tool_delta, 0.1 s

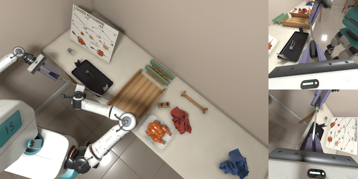R -289 1085 382, -24 74 62, 31 -55 77, 7. L -449 1106 451, 72 58 -38, -40 -11 -91, 27. Base. Camera 1286, 8 94 32, 100 -9 0

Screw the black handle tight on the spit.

R500500500500500500522 L500500500500500500473 B500500500
